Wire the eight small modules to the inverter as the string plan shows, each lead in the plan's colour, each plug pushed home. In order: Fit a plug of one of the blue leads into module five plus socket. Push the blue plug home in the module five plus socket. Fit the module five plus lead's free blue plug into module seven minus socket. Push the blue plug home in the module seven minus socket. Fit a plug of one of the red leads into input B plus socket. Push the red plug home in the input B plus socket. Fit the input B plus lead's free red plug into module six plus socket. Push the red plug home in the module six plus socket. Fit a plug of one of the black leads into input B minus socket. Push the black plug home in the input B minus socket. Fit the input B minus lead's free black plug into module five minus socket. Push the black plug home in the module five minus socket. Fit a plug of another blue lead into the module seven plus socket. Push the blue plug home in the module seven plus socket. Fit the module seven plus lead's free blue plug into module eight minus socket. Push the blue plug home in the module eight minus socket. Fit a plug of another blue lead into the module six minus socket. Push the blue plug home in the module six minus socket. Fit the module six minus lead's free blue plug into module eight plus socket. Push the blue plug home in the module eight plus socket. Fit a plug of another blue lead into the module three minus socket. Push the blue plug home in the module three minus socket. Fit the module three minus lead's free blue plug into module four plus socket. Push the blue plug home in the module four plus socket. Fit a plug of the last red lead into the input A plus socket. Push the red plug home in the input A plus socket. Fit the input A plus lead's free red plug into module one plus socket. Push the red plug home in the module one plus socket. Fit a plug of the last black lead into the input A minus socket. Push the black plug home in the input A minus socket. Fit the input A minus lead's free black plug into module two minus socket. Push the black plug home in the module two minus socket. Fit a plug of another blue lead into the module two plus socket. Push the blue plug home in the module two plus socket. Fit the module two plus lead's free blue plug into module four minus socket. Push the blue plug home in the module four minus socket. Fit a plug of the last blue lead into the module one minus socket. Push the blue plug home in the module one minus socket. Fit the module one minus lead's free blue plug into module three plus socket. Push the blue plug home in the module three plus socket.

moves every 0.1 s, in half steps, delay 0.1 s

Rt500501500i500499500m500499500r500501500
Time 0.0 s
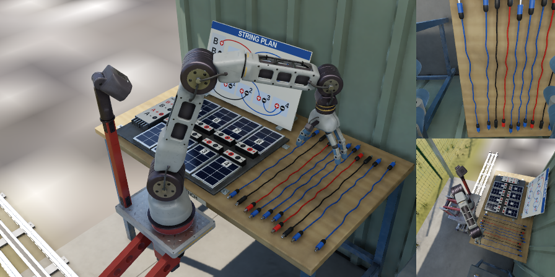C534 R582724556500600501430499571126t518426647i518574647m482574647r482426647e487650557

Rt500503499i500495500m500495500r500505500
Rt500517505i500481505m500481505r500519505
Rt500522505i500477505m500477505r500523505
Rt500523504i500477504m500477504r500523504
Ri500484501m500477502r500523502
Rt500511499i500489499m500481500r500519500
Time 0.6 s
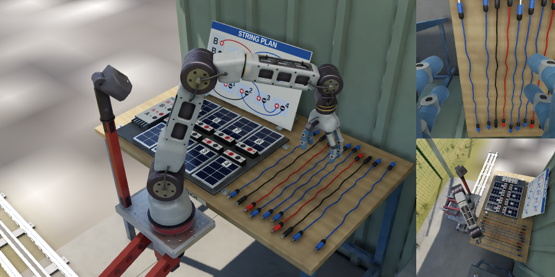C534 R582724556500600501430499571083t518450651i518549652m482549652r482451652e487650557

Rt500510499i500491499m500485499r500515499
Rt500511497i500492498m500489498r500511498
Rt500513496i500492498m500492497r500508497
Ri500493497m500493497r500507497
Ri500493497m500493497r500507497
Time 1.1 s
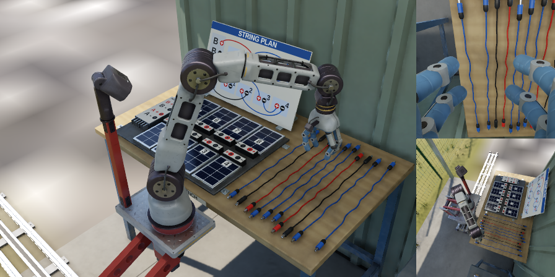C534 R582724556500600501430499571052t518468648i518536649m482529650r482471650e487650557

Ri500495498
hold
R500496500
R498486499e499486497
R497470497e499472493
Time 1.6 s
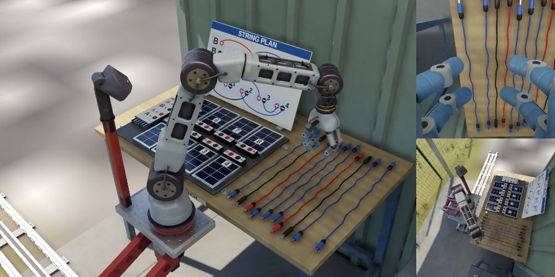C534 R582724556500600501430499571044t518471647i518530647m482523647r482477647e487650557

R497456497e497460490
R498448499e497458490
R498444499e497458490
R501450498e498460488
R500458500e500462489
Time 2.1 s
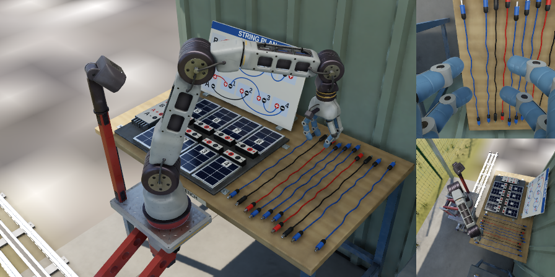C534 R581711555500600501430500571043t518471647i518530647m482523647r482477647e486641555

R500460500e498462488
R500456500e498462488
R499454497e499462487
R500456500e499464487
R502458501e501466487
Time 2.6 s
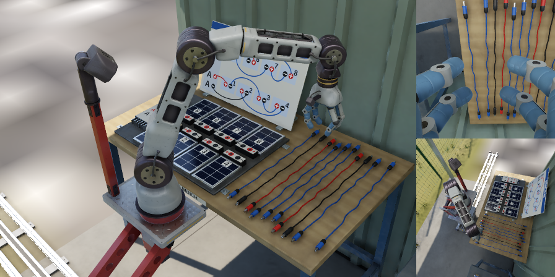C534 R581700555500600501430499571043t518471647i518530647m482523647r482477647e486631552

R503460503e501466487
R503468503e503466486
R505482504e504476491
hold
hold
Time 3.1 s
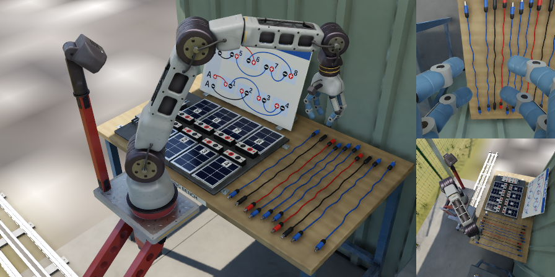C534 R582692556500600501430499571043t518471647i518530647m482523647r482477647e487622549

hold
hold
hold
R487514512498502504500
R469532524499504508500
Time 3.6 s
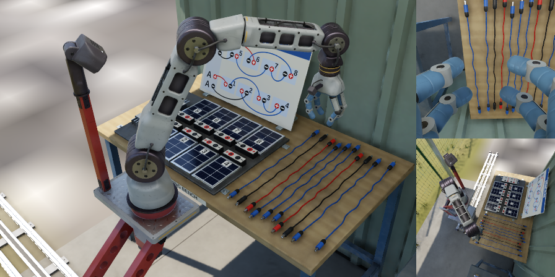C534 R582693556500600501430499571043t518471647i518530647m482523647r482477647e487623549

R452552539497504512500
R439564544494504515500
R433574553493504517500
R429578553493504517500
R428580555491504516500
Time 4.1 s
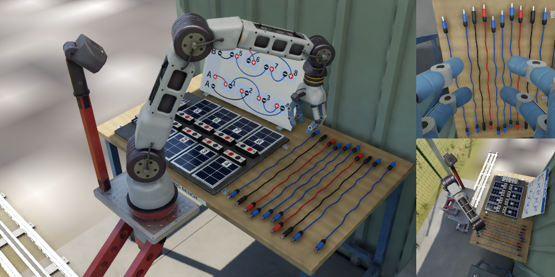C534 R567708567488599497433494574043t518471647i518530647m482523647r482477647e484621553

R427578557491504516500
R430578556490502515500
R430578556490500515500
R429580557488498514500
R427580557486498514500
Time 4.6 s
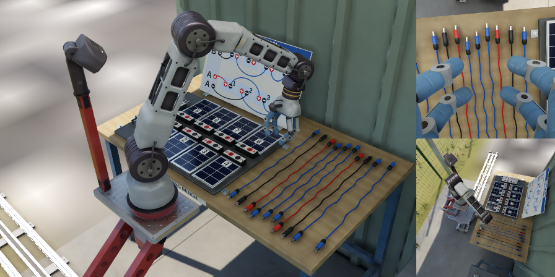C534 R548729581475596488435492576043t518471647i518530647m482523647r482477647e485622560

R430580556486496514500
R430578556487494512500
R432576556485494509500
R432574555484494507500
R443566546486494507500
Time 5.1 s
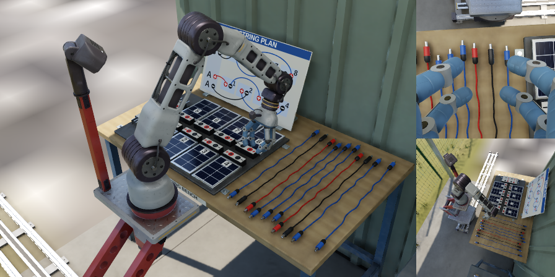C534 R529749595466590474433496574043t518471647i518530647m482523647r482477647e489628574

R453554537490494504500
R465538527492494503500
R475526520495496502500
R487514510
hold
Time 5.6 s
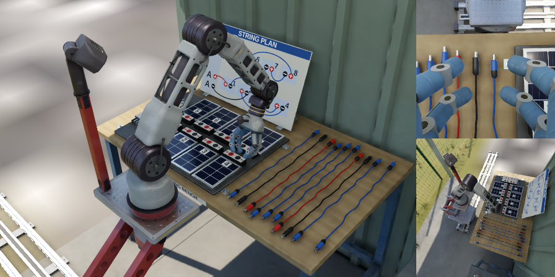C534 R519760602465586464429500571043t518471647i518530647m482523647r482477647e492634586

hold
hold
R502520505495500507500
R504544510488500513500
R508574518481500520500
R510588519478500523500
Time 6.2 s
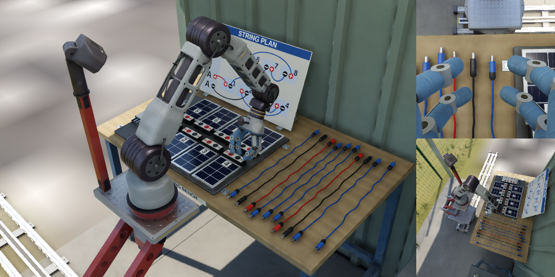C534 R519764603461584461429500571043t518471647i518530647m482523647r482477647e496639590

R512604524475500524500
R508604523475500524500
R506596522478500521500
R506580517483500515500
R504558512490498509500
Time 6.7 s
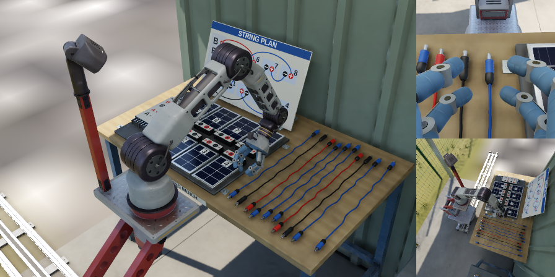C534 R521788608445564446429500571043t518471647i518530647m482523647r482477647e513670607

R503540508493500506500
R503520503497500503500
R502508501
hold
hold
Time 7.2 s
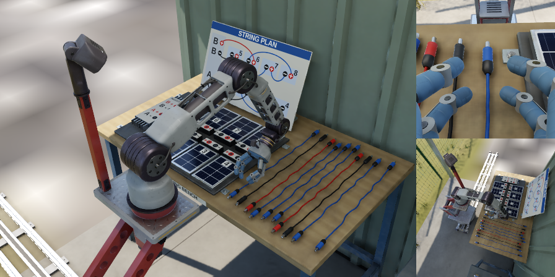C534 R522797610442557442429500570043t518471647i518530647m482523647r482477647e517683611

R487516488
R474532479
R467538469500502500500
R465532469
R469520470
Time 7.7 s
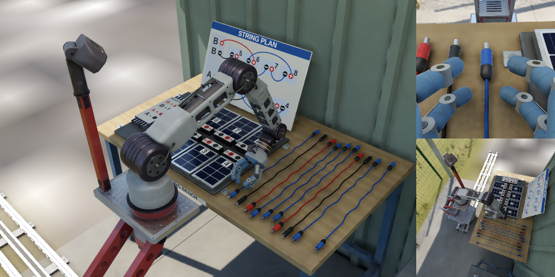C534 R517802606442557442429500571043t518471647i518530647m482523647r482477647e517684611

R473510476
R484502485
hold
Rm500500499
hold
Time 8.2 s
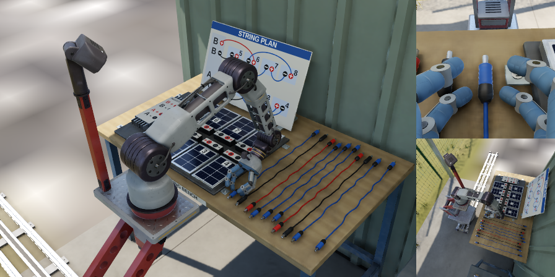C534 R512805601442558442430500571043t518471647i518530647m482523647r482477647e517683611

Rm500497499r500509499
Rm500483496r500500499
Rm500480493r500504500
Rm500481492r500519493
Rm500482490r500520492
Rm500482490r500519493
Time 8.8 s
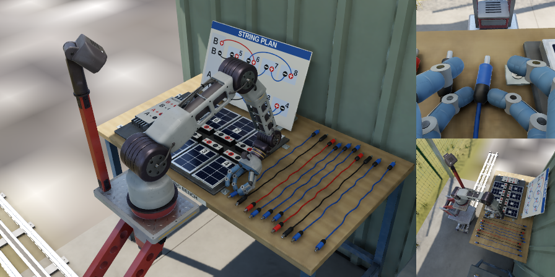C534 R512805601442558442430500571043t518471647i518530647m482509642r482481647e517683611

Rm500482490
Rr500518493
hold
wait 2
R500498500
hold
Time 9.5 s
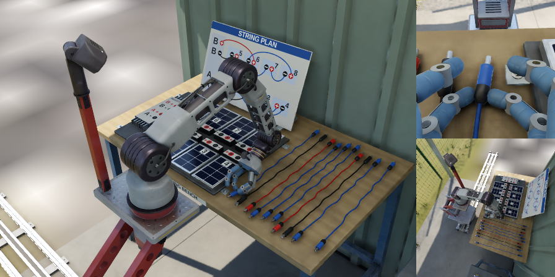C534 R512805601442558442430500571043t518471647i518530647m482508641r482481647e517683611

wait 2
Rm500511500r500494500
Rm500509498r500491500
Rm500509498r500489500
Rm500513501r500494500
Rm500509505r500501500
